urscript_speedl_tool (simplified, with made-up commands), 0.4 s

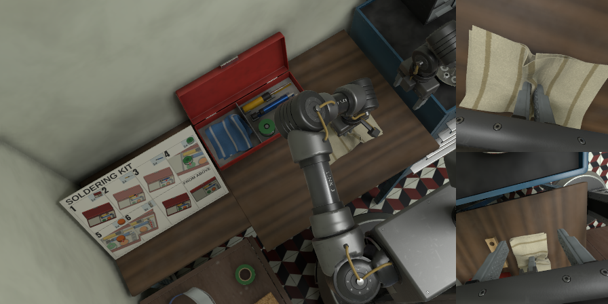R 369 1275 604, -7 100 -3, 50 0 -87, 80. L 204 1412 550, 0 100 0, -85 0 -52, 8. Base. Camera 1428, -12 94 33, 99 13 0

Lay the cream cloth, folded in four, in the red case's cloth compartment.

right: speedl(in_tool([0.000, 0.000, 0.000, 0.00, 0.00, 0.00]), a=5)
right: rq_move(69)
left: speedl(in_tool([0.000, 0.001, -0.074, 0.00, 0.00, 0.00]), a=5)
left: rq_move(244)
set_base([0.000, 0.000, 0.000])
